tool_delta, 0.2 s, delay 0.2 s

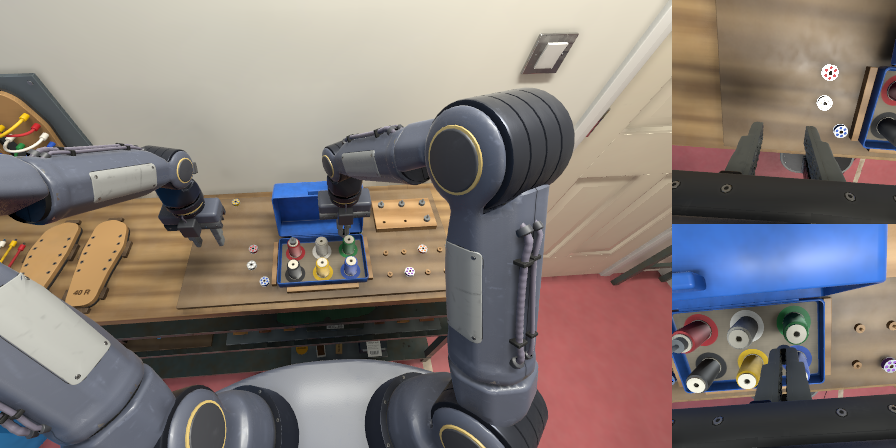R 19 593 422, 0 100 0, 100 0 7, 4. L -290 572 376, 0 100 0, 100 0 7, 40. Base. Head -4 53. Camera 716, 0 80 59, 100 0 0

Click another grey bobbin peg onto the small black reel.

R459408493500500500496 L500500500 B500500500 E501500
